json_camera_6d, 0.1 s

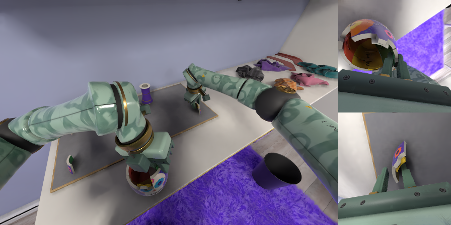R 151 -45 660, 24 54 81, -72 66 -23, 30. L -20 143 310, 32 73 60, 91 -8 -40, 11. Base. Camera 459, 0 -72 -70
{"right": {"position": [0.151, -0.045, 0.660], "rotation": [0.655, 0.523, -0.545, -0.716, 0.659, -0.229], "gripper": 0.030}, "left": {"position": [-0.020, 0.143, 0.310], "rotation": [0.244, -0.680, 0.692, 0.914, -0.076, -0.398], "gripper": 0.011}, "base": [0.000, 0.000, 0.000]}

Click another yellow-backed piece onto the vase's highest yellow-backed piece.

{"right": {"position": [0.150, -0.046, 0.662], "rotation": [0.655, 0.523, -0.545, -0.716, 0.659, -0.229], "gripper": 0.030}, "left": {"position": [-0.020, 0.144, 0.310], "rotation": [0.244, -0.680, 0.691, 0.915, -0.074, -0.396], "gripper": 0.000}, "base": [0.000, 0.000, 0.000]}
